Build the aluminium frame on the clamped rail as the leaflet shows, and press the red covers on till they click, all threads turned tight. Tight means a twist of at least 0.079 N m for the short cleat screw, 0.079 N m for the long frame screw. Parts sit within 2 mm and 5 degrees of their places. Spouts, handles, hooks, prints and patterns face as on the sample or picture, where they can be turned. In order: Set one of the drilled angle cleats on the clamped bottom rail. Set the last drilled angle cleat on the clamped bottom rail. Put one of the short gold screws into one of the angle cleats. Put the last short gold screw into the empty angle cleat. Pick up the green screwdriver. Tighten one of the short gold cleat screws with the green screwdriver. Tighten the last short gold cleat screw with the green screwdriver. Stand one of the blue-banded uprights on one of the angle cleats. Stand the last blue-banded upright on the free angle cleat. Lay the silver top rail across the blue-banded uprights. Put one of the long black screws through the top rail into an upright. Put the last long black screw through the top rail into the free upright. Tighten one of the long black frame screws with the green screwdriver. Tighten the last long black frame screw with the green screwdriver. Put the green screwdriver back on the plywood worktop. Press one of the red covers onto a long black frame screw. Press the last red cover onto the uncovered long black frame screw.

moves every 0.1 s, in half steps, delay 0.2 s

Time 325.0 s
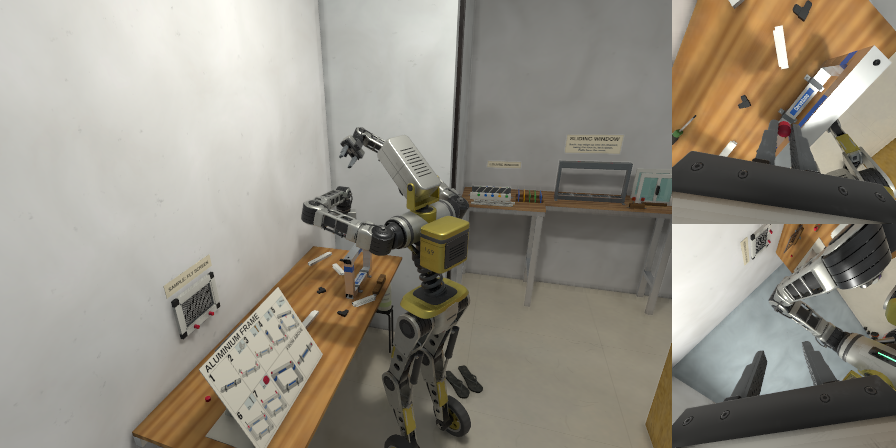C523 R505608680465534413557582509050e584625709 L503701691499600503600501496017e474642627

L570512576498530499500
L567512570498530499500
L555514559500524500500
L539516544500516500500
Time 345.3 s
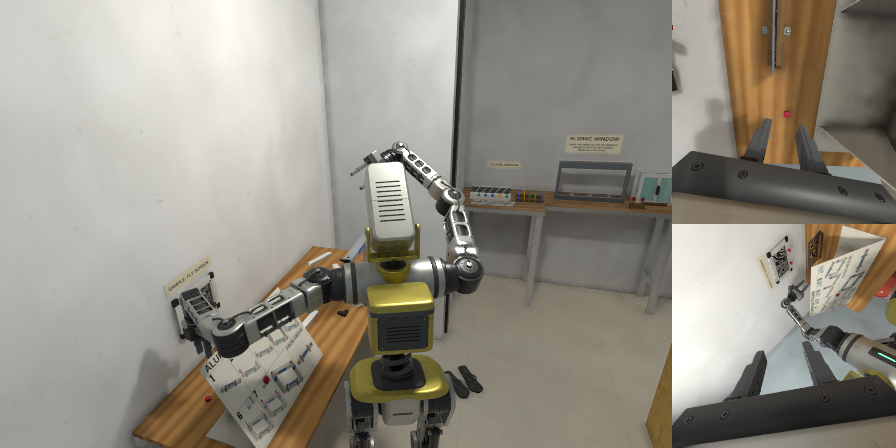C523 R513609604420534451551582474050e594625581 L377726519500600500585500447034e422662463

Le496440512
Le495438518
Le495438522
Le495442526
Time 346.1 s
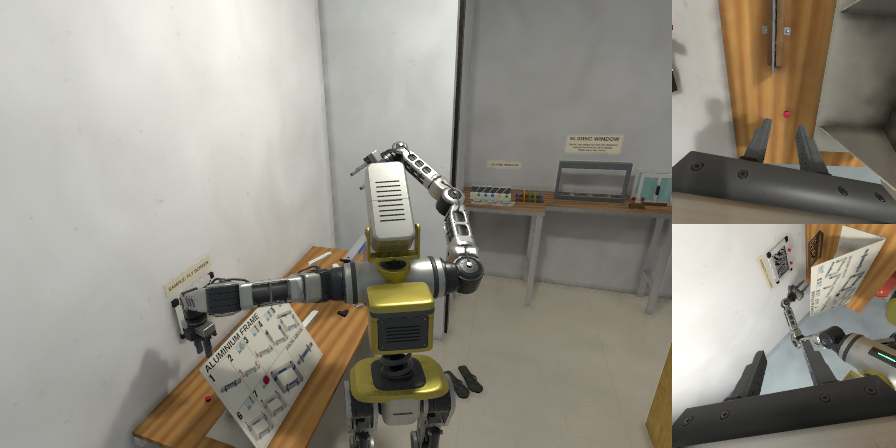C523 R513609604420534451551582474050e594625581 L377726519500600500585500447034e420636472

Le499456540
Le499460540
Le499464542
Le501466544
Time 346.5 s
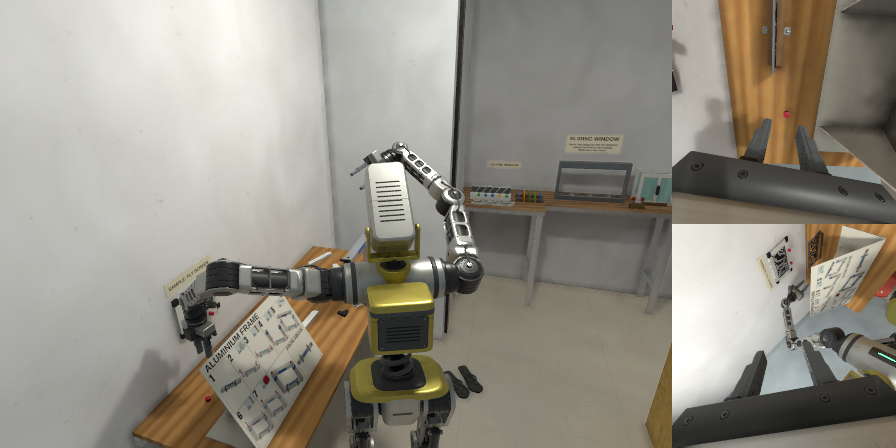C523 R513609604420534451551582474050e594625581 L377726519500600500585500447034e419626481

Le501470544
Le501474544
Le501476544
Le501480544
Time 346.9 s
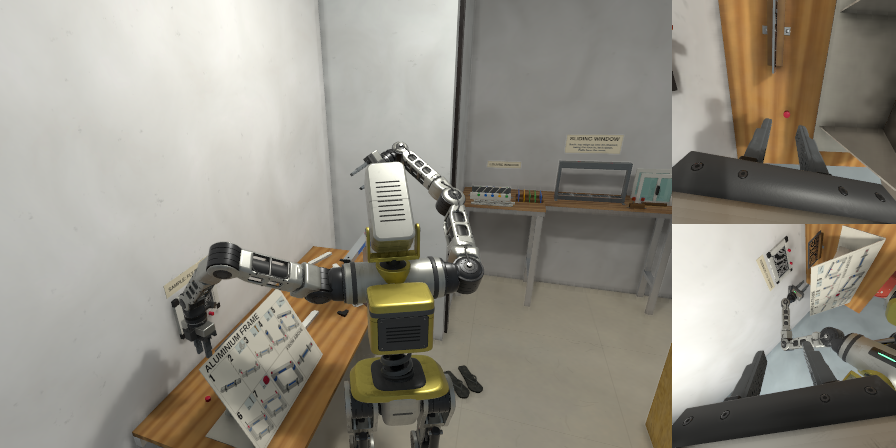C523 R513609604420534451551582474050e594625581 L377726519500600500585500447034e419620491

Le501482542
Le503486542
Le503488538
hold
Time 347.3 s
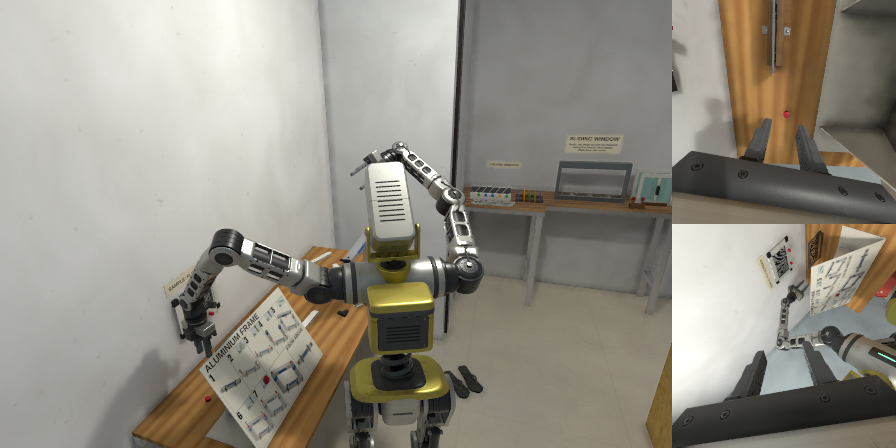C523 R513609604420534451551582474050e594625581 L377726519500600500585500447034e420616500

hold
hold
L500504498500492500500
L498508494500484500500
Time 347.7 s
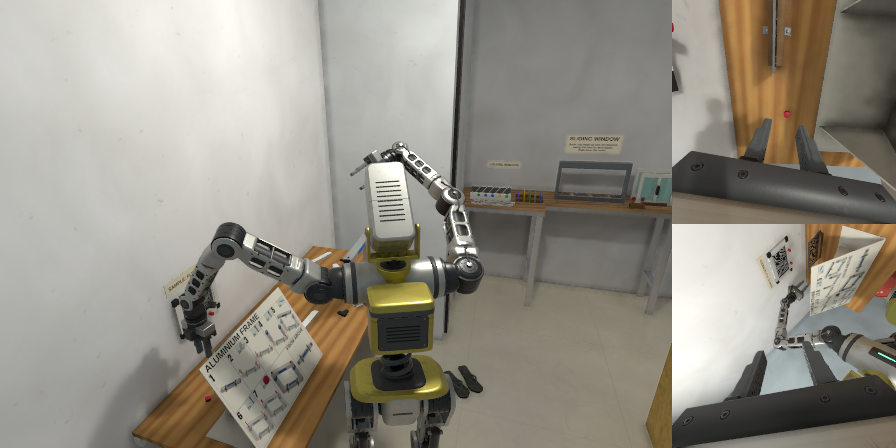C523 R513609604420534451551582474050e594625581 L377725519500600500585500447034e420615503

L498512488500476500500
L498516486500468500500
L498518486500464500500
L499518484500462500500
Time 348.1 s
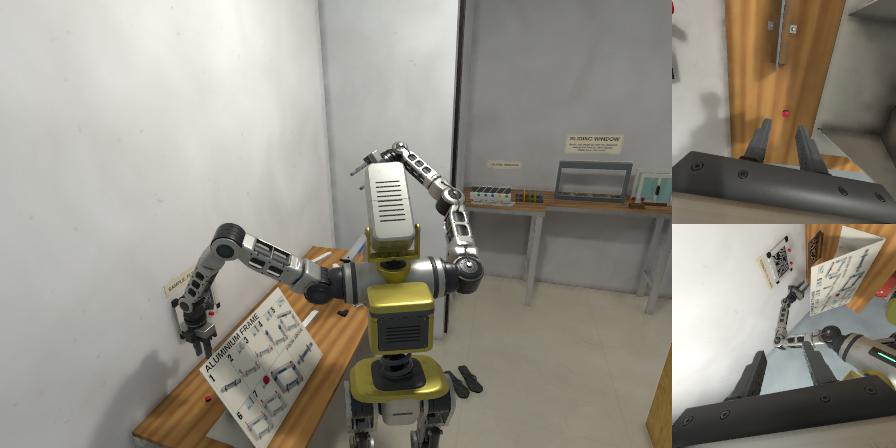C523 R513609604420534451551582474050e594625581 L376728517500600500593500463034e419616504

L499518484500462500500
L497518484500462500500
L499520484500462500500
L499522484500464500500
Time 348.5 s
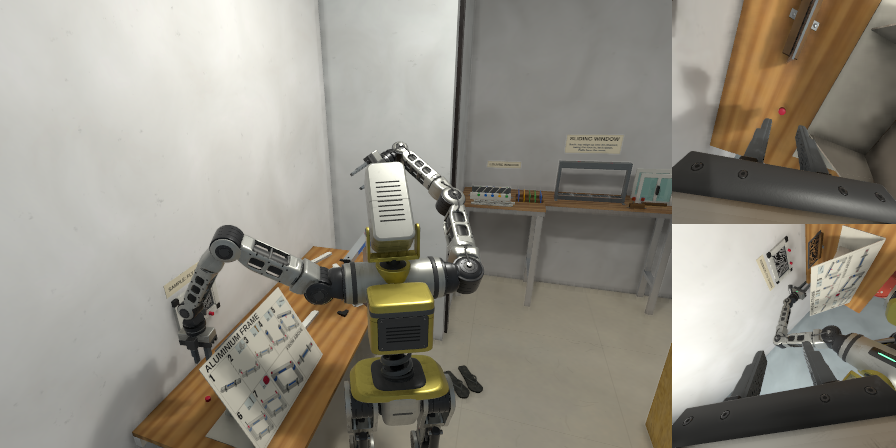C523 R513609604420534451551582474050e594625581 L376732513500600500600500491034e417618505

L497526484500464500500
L499532484500464500500
L498546486500468500500
L498558488500474500500
